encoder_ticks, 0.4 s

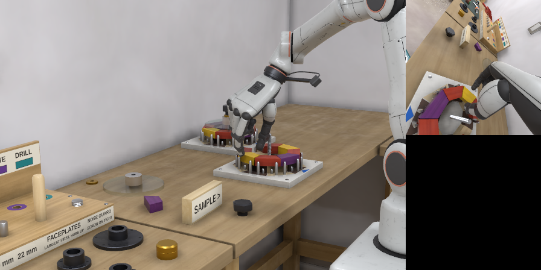R joints 33 11 104 16 78 -145, 549 -182 83, 18 -16 -97, 37 93 -8, 27, tips 21 33 177, 21 100 178, 9 62 99, -15 60 85, -31 57 77. Torso joints 398. Base. Camera -227 1308 503, 52 -83 -22, -85 -53 -1
2428,2169,3233,2231,2932,400,27,21,33,177,21,100,178,9,62,99,-15,60,85,-31,57,77,398,0,0,2048

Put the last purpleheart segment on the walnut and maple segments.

2343,2143,3223,2214,2926,554,27,20,32,177,21,100,178,9,62,105,-14,58,93,-30,55,84,398,0,0,2048
